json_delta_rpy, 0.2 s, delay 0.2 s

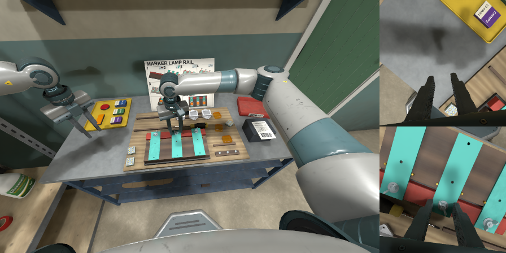R 545 18 70, 0 0 -100, -22 97 0, 40. L 517 368 148, 0 0 -100, 78 -62 0, 33. Base. Camera 133 -7 575, 65 -7 -76, -11 -99 0

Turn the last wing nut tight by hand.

{"right": {"rotation": {"roll": -0.1, "pitch": 0.0, "yaw": -17.5}, "grip": 0.07}}
